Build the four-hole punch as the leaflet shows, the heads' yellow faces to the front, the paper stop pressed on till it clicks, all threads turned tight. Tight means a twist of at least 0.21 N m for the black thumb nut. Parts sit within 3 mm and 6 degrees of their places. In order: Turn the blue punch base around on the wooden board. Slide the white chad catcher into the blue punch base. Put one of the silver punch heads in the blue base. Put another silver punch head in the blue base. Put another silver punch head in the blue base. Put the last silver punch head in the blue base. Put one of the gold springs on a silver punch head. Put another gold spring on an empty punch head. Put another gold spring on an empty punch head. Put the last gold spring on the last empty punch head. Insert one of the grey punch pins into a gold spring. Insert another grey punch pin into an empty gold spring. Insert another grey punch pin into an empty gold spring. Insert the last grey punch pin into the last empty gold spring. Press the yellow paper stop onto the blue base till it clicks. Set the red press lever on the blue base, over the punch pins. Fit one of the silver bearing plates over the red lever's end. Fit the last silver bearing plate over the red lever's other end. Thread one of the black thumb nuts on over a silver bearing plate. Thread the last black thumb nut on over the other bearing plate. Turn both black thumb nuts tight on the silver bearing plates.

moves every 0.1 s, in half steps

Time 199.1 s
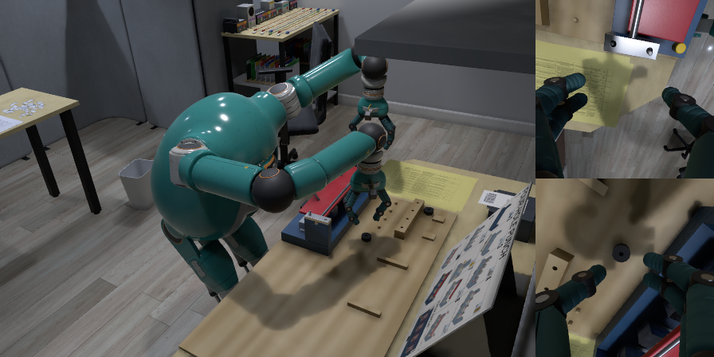C531 R556692508499600500400499497038t500472645i512527647m488527646e496637462 L572670574500600500409500541078t500548646i512453646m488452647e577625647

R511562507
R502536502 L500500500
hold
hold
hold
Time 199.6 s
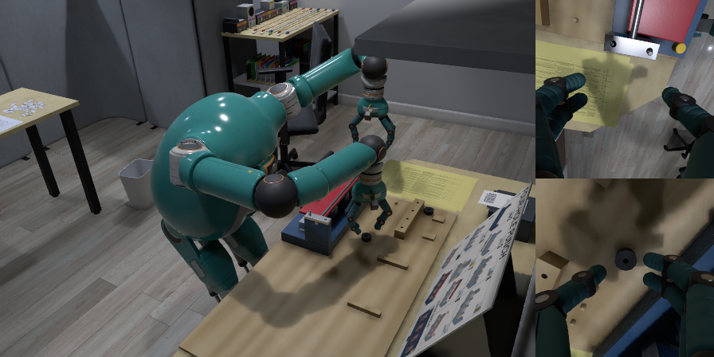C531 R556699508500600500400500496038t500472645i512527647m488527646e497641463 L572670574500600500409500541078t500548646i512453646m488452647e577625647

R500516500
R500534500
R500538500
R500530500
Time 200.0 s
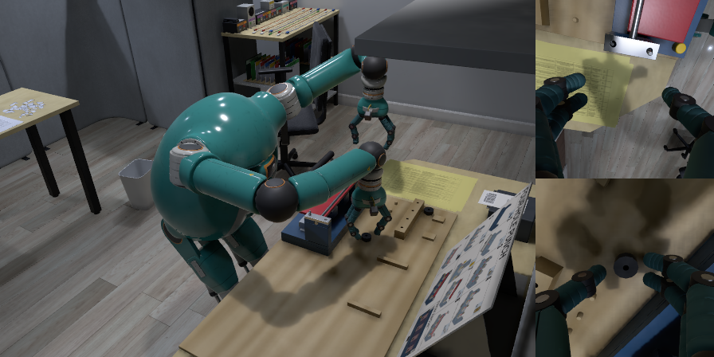C531 R556704508500600500400500496038t500472645i512527647m488527646e497644462 L572670574500600500409500541078t500548646i512453646m488452647e577625647

R500518500
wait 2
R500500500
Rt500503500i500496500m500496500
Rt500511500i500488500m500489500
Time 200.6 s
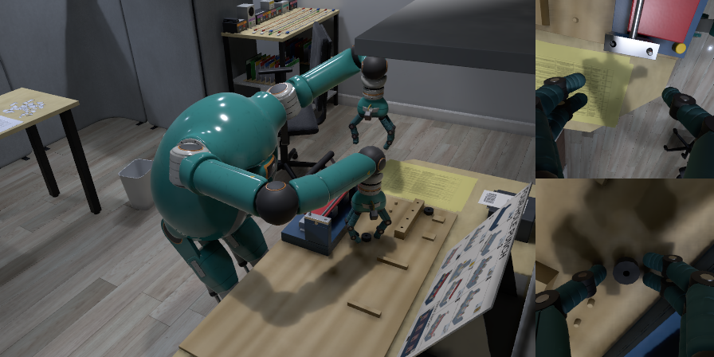C531 R556706508500600500400500496035t500473645i512525647m488525646e497646462 L572670574500600500409500541078t500548646i512453646m488452647e577625647

Ri500488500m500488500
Rt500511500i500488500m500488500
Rt500501499i500498499m500499499
Rt500505498i500498498m500497498
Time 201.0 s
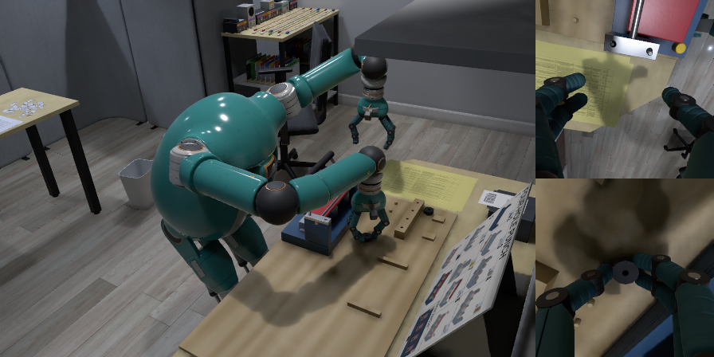C531 R556706508500600500400500496021t500480646i512517647m488518647e497645462 L572670574500600500409500541078t500548646i512453646m488452647e577625647

Rt500508496i500496497m500495497
Rt500509497i500495498m500494498
R500496500t500509497i500494498m500493498
R500474500
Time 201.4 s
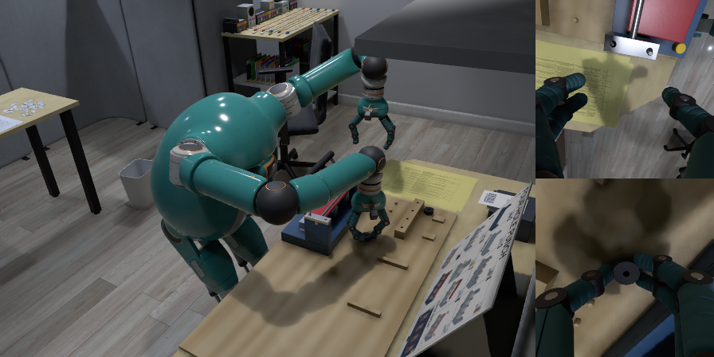C531 R556706508500600500400500496019t500482645i512517646m488518646e497645462 L572670574500600500409500541078t500548646i512453646m488452647e577625647

R498446500500498500500
R494422498e494456500
R488412499500496500500e490446501
R480408497500492500500
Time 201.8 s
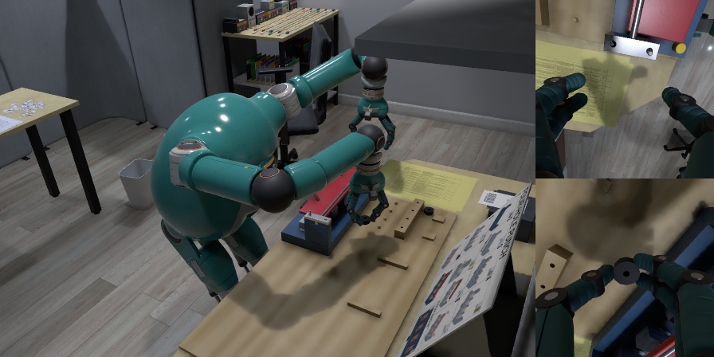C531 R555689508501600500400500494019t500482645i512517646m488518646e496637462 L572670574500600500409500541078t500548646i512453646m488452647e577625647

R468410496500488500500
R449424492500482502500
R433436491500476502500
R419460488500472502500
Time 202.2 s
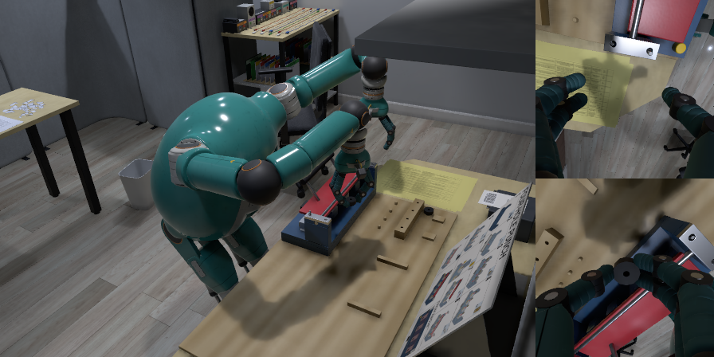C531 R543674506500600500402500479019t500482645i512517646m488518646e489629459 L572670574500600500409500541078t500548646i512453646m488452647e577625647

R411480486500470500500e437490460
R407494487502468500500e431492461
R409500489502468502500
R423504492500474502500
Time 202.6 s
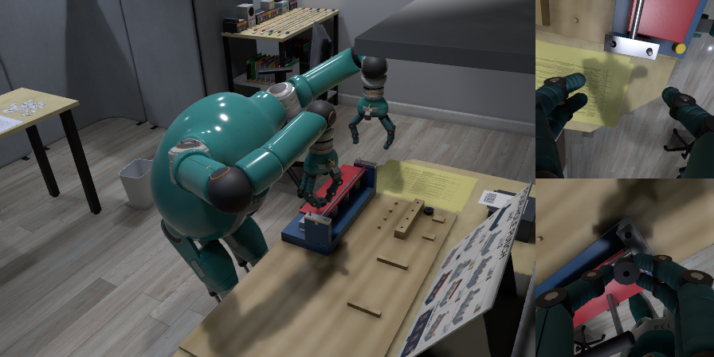C531 R523673504501600500410501457019t500482645i512517646m488518646e474628450 L572670574500600500409500541078t500548646i512453646m488452647e577625647

R443508492500480502500
R472506496
hold
R500500500 L500500500
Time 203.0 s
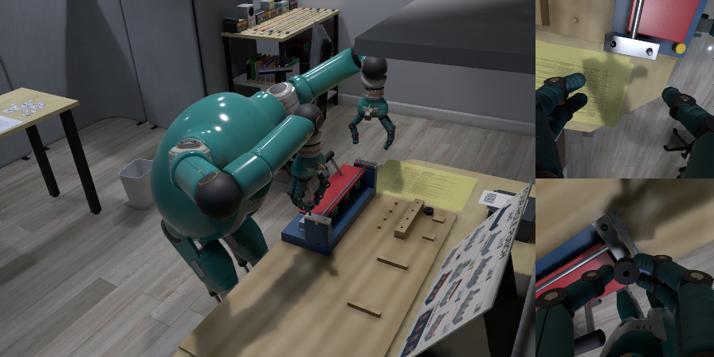C531 R517674503500600500413500451019t500482645i512517646m488518646e469629448 L572670574500600500409500541078t500548646i512453646m488452647e577625647

hold
hold
R500504500
R500508500
R500512500
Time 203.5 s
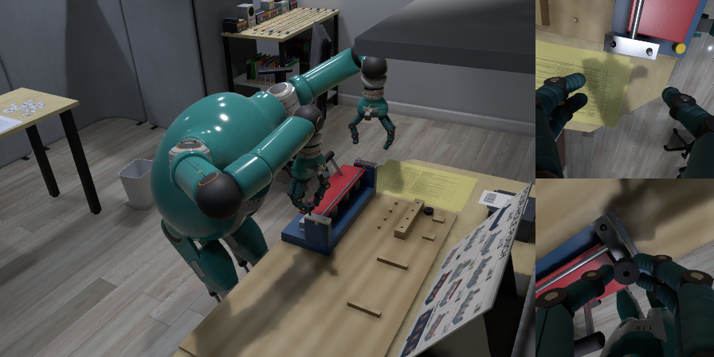C531 R517675503500600500412500452019t500482645i512517646m488518646e469629448 L572670574500600500409500541078t500548646i512453646m488452647e577625647

R502512500
R502510500
R500510500
R500512500
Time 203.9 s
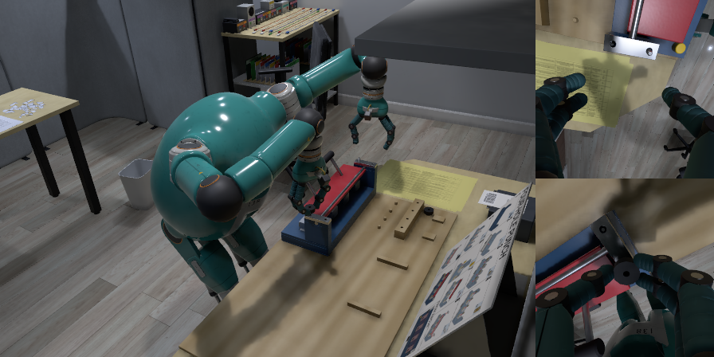C531 R518677503500600500412500452019t500482645i512517646m488518646e469630447 L572670574500600500409500541078t500548646i512453646m488452647e577625647

R500512500
hold
R500500500
hold
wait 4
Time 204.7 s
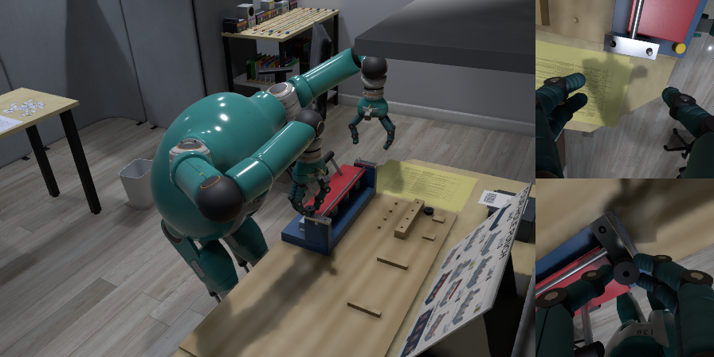C531 R518678503500600500412500452018t500482645i512516646m488518646e469631447 L572670574500600500409500541078t500548646i512453646m488452647e577625647

L517506481500484500500t500496500i500505501m500504500
L533514461500466500500t500488500i500513501m500512500
R500500498 L550520442500450500500
L557524434500442500500t500489500i500512500m500512500
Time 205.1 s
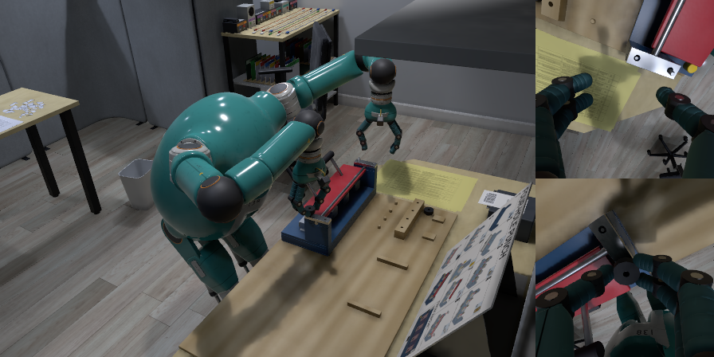C531 R518678503500600500412500452018t500482645i512516646m488518646e469631447 L578672567500600500402500520061t500540646i512462647m488461647e580626640

Ri500495499m500492497 L561526427498438500500t500489500i500511500m500512500
L563526427498436498500t500497499i500503499m500503499e515504429
L563530427500436498500t500491498i500507498m500507498
L561532429500438498500t500499500i500501500m500501500
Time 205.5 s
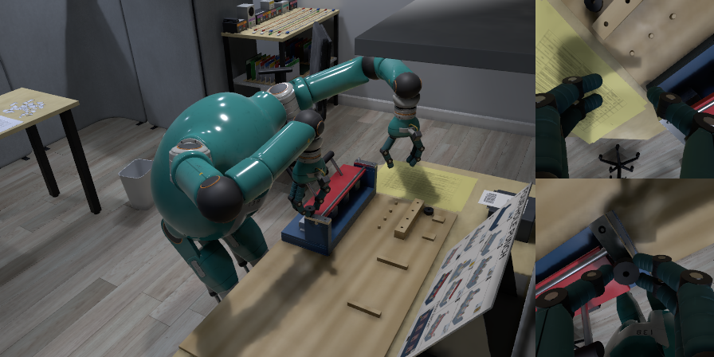C531 R517677503500600500412500452018t500481645i512516646m488518646e469631447 L592678551500600500404500474045t500531645i512470646m488469646e583628625

L559540432498438500500t500493499i500506499m500506499
L557546434498442498500t500499501i500501501m500501501
L552558440500450498500t500496500i500503500m500503500
L543566451500458498500t500490498i500508499m500507499
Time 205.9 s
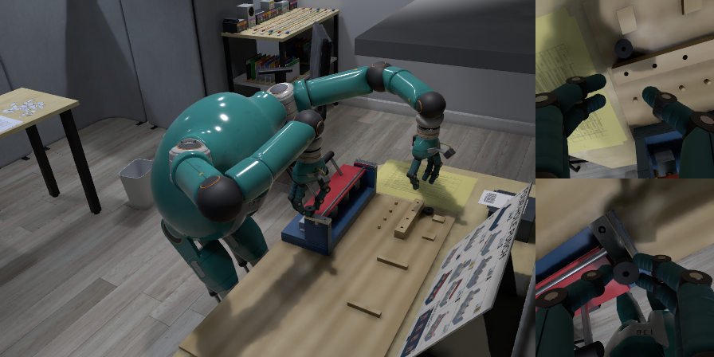C531 R517677503500600500412500452018t500481645i512516646m488518646e469631447 L603689538500600501423500436037t500527645i512473646m488473646e585634609

L528564468498472498500t500501500i500500501m500500501
L513552485498486498500i500498501m500499501
L504530496i500496501m500497501
Lt500503501
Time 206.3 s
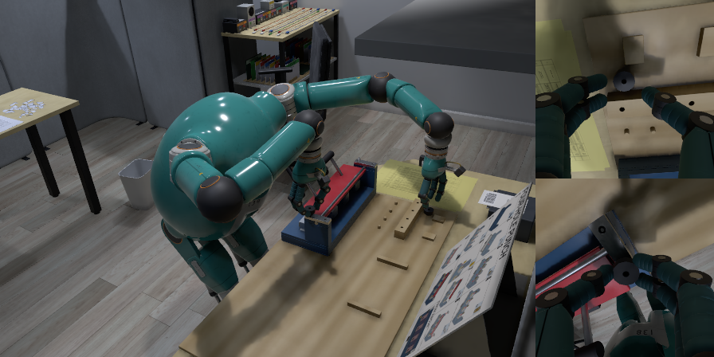C531 R517678503500600500412500452018t500481645i512516646m488518646e469631447 L607700533500600500433500426036t500527645i512474647m488474647e585639605

hold
hold
L500518500
L500534500
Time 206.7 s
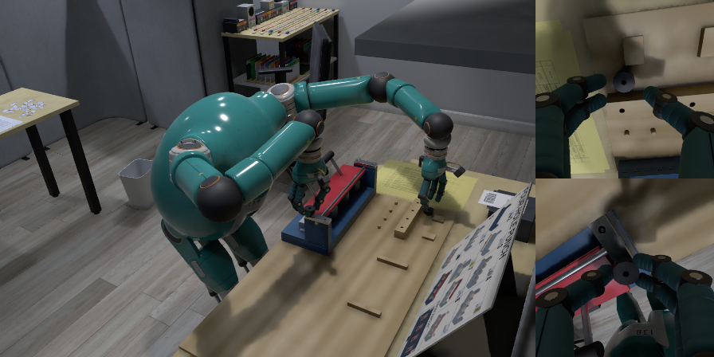C531 R517677503500600500412500452018t500481645i512516646m488518646e469631447 L607701533501600500433500426037t500528645i512473647m488473647e585640605

L500540500
L500532498e500508500
L500520498
L500506500
